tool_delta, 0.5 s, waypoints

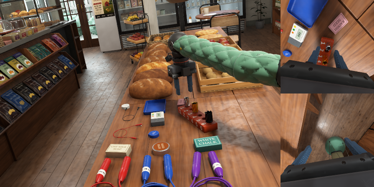R 724 293 1040, 0 100 0, 87 0 50, 110. L 119 455 1159, 0 100 0, 95 0 31, 46. Camera 560, -6 35 93, 99 16 0

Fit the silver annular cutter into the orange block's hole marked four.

R501500500 L499506539500500499500
